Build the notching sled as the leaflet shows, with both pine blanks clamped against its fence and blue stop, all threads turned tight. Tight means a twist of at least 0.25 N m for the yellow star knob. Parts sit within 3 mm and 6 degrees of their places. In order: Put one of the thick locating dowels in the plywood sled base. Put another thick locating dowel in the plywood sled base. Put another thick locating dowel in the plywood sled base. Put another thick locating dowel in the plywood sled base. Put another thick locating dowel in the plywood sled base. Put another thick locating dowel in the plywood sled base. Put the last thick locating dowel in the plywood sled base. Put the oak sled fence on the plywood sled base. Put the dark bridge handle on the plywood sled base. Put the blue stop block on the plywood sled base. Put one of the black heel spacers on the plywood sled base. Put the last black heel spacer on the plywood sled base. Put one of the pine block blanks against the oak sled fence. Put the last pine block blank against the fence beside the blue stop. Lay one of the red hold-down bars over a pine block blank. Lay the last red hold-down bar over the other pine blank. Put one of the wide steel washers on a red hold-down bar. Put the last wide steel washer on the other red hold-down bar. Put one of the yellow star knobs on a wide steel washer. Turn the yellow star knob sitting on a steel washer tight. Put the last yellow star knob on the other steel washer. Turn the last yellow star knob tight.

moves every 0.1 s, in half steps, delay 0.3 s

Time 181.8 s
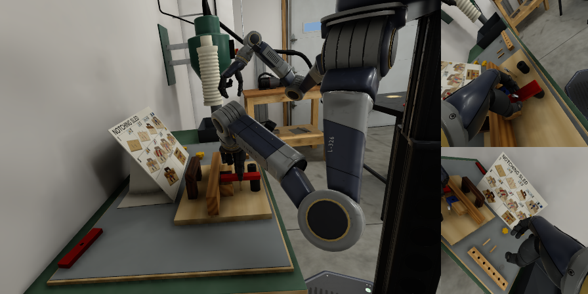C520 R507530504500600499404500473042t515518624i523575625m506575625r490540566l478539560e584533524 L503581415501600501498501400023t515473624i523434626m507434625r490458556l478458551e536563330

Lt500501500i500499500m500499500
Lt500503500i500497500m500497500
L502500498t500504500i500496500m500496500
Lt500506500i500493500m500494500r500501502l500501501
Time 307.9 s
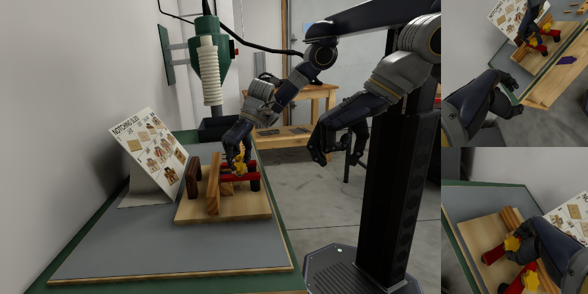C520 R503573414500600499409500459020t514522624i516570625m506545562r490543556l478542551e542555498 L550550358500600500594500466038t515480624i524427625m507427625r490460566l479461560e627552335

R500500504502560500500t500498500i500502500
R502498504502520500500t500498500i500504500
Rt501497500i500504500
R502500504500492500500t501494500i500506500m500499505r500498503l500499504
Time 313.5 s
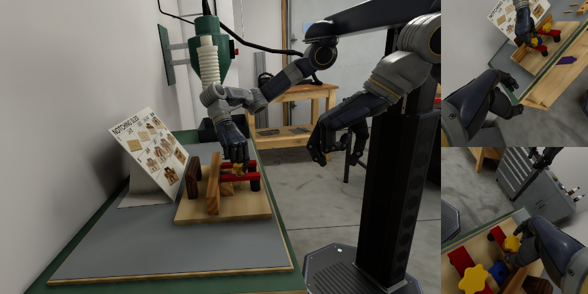C520 R503574415500600501550501413031t515515624i516578626m507543574r490540566l479539559e530539499 L550550358500600500594500466038t515480624i524427625m507427625r490460566l479461560e627552335

R504496502500418500500t500505500i500495500
R502496502500462500500t500505500i500495500
R502500504
Rt499504500i499497500
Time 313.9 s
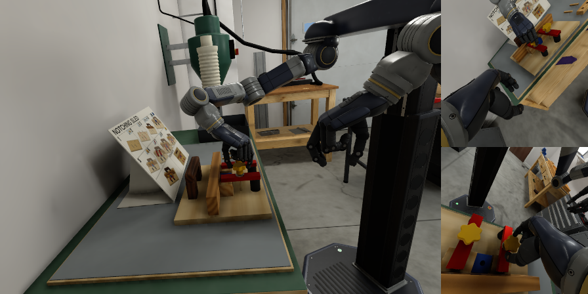C520 R503573415501600500597499477025t515519625i516574626m507543574r490540566l479539559e523526478 L550550358500600500594500466038t515480624i524427625m507427625r490460566l479461560e627552335

Rt500506499i500494499
Rt501513497i501487497m500500497r500500497l500500498
Rt502517496i502483496l501500497
R502502502t502514496i502486496m500500497r500500497
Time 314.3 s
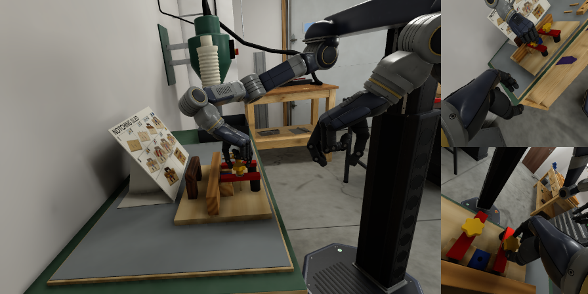C520 R503573415501600500599499486022t514521625i515571626m507543574r490540566l479539559e524523473 L550550358500600500594500466038t515480624i524427625m507427625r490460566l479461560e627552335

R502502504t502515497i502485497m500500497r500500497l501501498
Rt502514497i502486497m500500497l500500498
Rt502516497i502485497m500500497r500500497l500500498
Ri502485496m500500497r500500497l500500498
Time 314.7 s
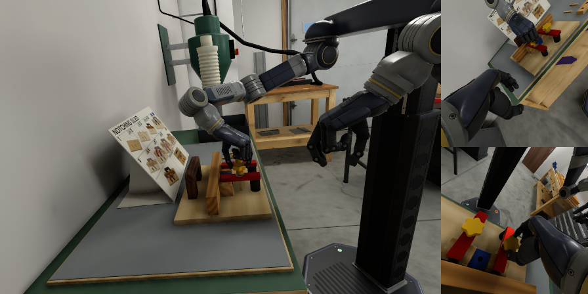C520 R503573415500600500599500486020t515522624i515570625m507543571r490540563l479540557e524523473 L550550358500600500594500466038t515480624i524427625m507427625r490460566l479461560e627552335

R502502504500508502500t502514498i502486497m500500497l500501498
R500502504500546502500t502513498i502487497m500500497r500501497l500501498e498520546
R500502504500588500500i501488497m500500497l500501498
R500502504500606500500t502512498i501489498m500501498
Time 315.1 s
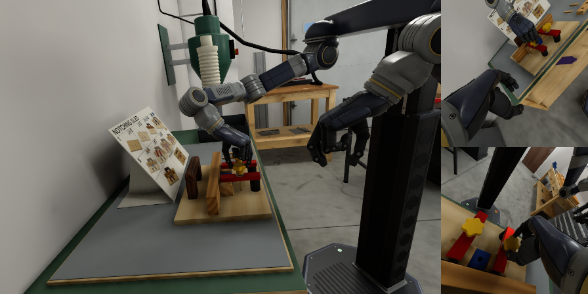C520 R503573415500600500599500485020t515522624i515570625m507544567r491540559l479540554e524523473 L550550358500600500594500466038t515480624i524427625m507427625r490460566l479461560e627552335

R500502504500610500500t502511498i500490498r499501499l500501499e529560600
R500502504498610500500t502510498i501490498m500501499l500501499
R500502502498610500500t502509498i501490498r499501499
R500502502498610500500t502508498i501491498r500502499
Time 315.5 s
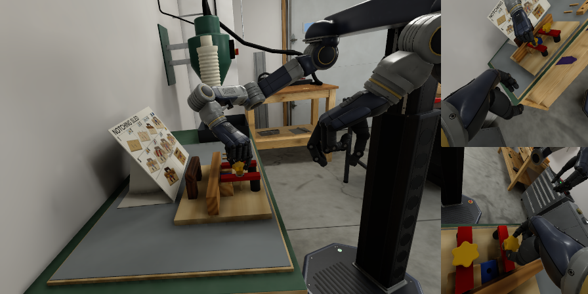C520 R503573415499600501570501429020t514522624i515570626m507544563r491541557l478541552e525532489 L550550358500600500594500466038t515480624i524427625m507427625r490460566l479461560e628552335

R500502504498606500500e538538540
R500502504500602500500t502511498i501488497r500501500
R502502502500602500500t502514497i502485496
R502502502500604500500t502517496i502481495
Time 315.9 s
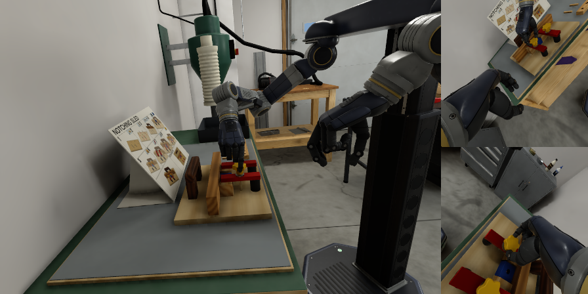C520 R503573415500600500495500400020t515522624i515571625m507545563r490543556l478542551e534544505 L550550358500600500594500466038t515480624i524427625m507427625r490460566l479461560e627552335

R502502502500608500500t502518496
R502502502500610502500t503519496i503481495
R500502504502610502500t502517496i503483496e489500418
R500502504502610500500t501508499i501492499
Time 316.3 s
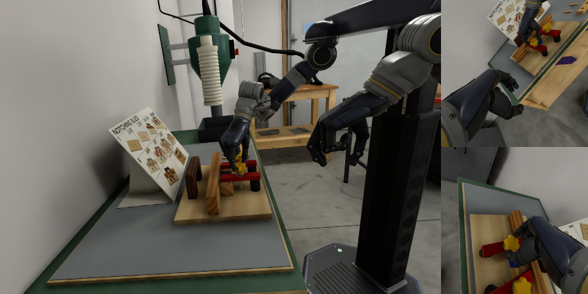C520 R503573415501600500426501433020t515523624i515570625m507545563r490543556l478542551e539550505 L550550358500600500594500466038t515480624i524427625m507427625r490460566l479461560e627552335

R500502502500610500500t500499500i499500500
R502500502500578502500t500499500i499502500e495486428
R502500504502532502500t500498500i499503500
R500500504502474500500t501497500i500504500
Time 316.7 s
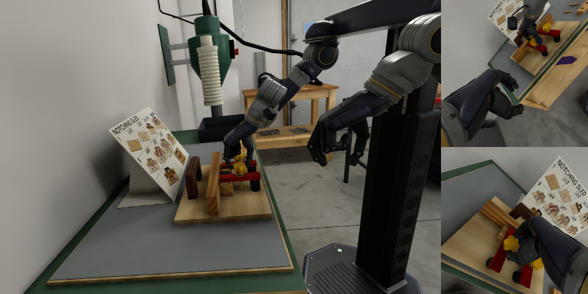C520 R503573415501600500400501510021t515522624i515570625m507545563r490543556l478542551e538552488 L550550358500600500594500466038t515480624i524427625m507427625r490460566l479461560e627552335

R502498504500422498500t501494500i500506500m500499504r500499502l500499501
R502498504500398500500m500498507r500500504l501498505e507510592
R502498502498392500500t500497500i501503500m500499509r500499504l500499503
R502500500498390500500r500498506l501498505e509496584
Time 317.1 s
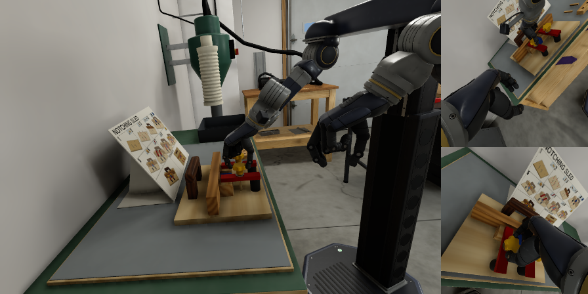C520 R503574415500600501401500515026t515519624i514574625m507545563r490543556l478542551e538551481 L550550358500600500594500466038t515480624i524427625m507427625r490460566l479461560e627552335

R502498500498390500500m500501504r500498505l500499504
R502498502498394500500r500500503
R502496502498398500500m500500502r500500502
R500496502498400500500r500500502l501500501
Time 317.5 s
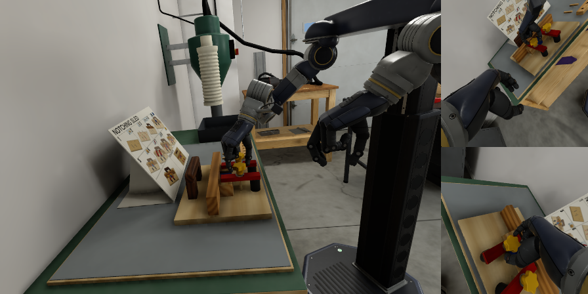C520 R503574415500600501422501438031t515515624i515578625m507543572r490541562l478540556e539552501 L550550358500600500594500466038t515480624i524427625m507427625r490460566l479461560e627552335

R500496502498400500500l501500501
R502498500498398498500
R502496500498396498500l500500501
R502496500498392500500
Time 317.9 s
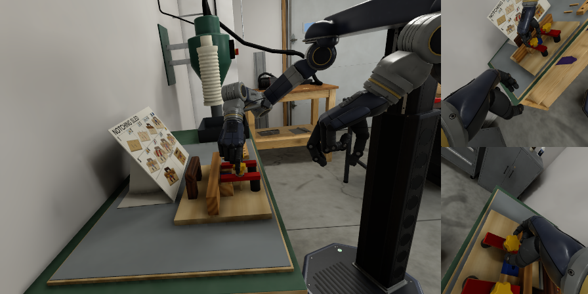C520 R503574415500600501489501401031t515514624i515578625m507543574r490541565l479539559e536545508 L550550358500600500594500466038t515480624i524427625m507427625r490460566l479461560e627552335

R502498500498392500500e459440412
R502498500500392500500t500505500i500495500
R502498502500390500500
R504498502500408500500t500505500i500495500
